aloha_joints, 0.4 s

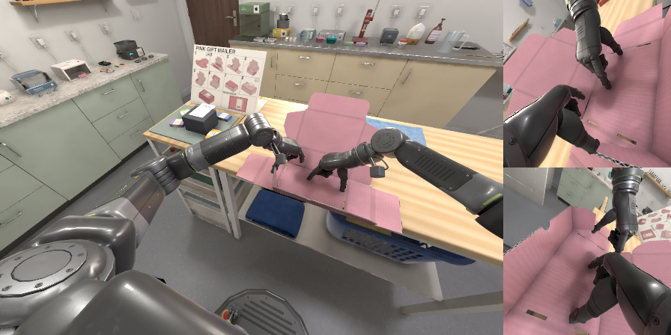R joints 83 24 -88 68 114 -61 -51, 536 -34 864, -8 2 -100, 6 100 1, 69, tips 15 -12 123, 15 100 125, 6 43 74, -10 40 66, -21 39 60. L joints 59 35 -54 97 57 -66 3, 551 103 881, 9 0 -100, -70 71 -7, 71, tips 15 13 123, 15 -104 124, 6 -44 75, -10 -40 66, -22 -39 59. Torso joints 265. Base. Head 24 44. Camera 98 34 1354, 61 29 -74, 41 -91 -3
[1.030, 0.609, -0.941, 1.692, 0.991, -1.143, 0.058, 0.74, 0.015, 0.013, 0.123, 0.015, -0.104, 0.124, 0.006, -0.044, 0.075, -0.010, -0.040, 0.066, -0.022, -0.039, 0.059, 1.454, 0.420, -1.538, 1.185, 1.992, -1.066, -0.887, 0.72, 0.015, -0.012, 0.123, 0.015, 0.100, 0.125, 0.006, 0.043, 0.074, -0.010, 0.040, 0.066, -0.021, 0.039, 0.060, 0.265, 0.000, 0.000, 0.000, 0.420, 0.769]

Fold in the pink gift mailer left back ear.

[1.028, 0.642, -0.928, 1.703, 1.039, -1.139, 0.009, 0.72, 0.015, 0.012, 0.123, 0.016, -0.097, 0.126, 0.006, -0.043, 0.075, -0.010, -0.040, 0.066, -0.021, -0.040, 0.059, 1.443, 0.418, -1.547, 1.180, 1.985, -1.063, -0.892, 0.56, 0.015, -0.008, 0.123, 0.016, 0.091, 0.127, 0.006, 0.043, 0.074, -0.010, 0.040, 0.066, -0.021, 0.039, 0.060, 0.265, 0.000, 0.000, 0.000, 0.420, 0.769]
